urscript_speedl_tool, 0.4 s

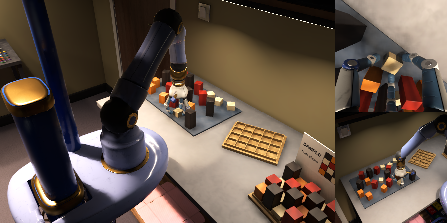R 35 781 1140, 0 100 0, -69 0 73, 56, tips 0 -36 147, 31 18 146, -31 18 146. Base. Camera 817, -1 57 82, 100 2 0

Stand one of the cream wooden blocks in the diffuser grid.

speedl(in_tool([0.000, 0.000, 0.000, 0.00, 0.00, 0.00]), a=5)
rq_move(185)
set_thumb([0.000, 0.027, -0.002])
set_index([-0.023, -0.012, 0.000])
set_middle([0.026, -0.013, 0.000])
set_base([0.000, 0.000, 0.000])
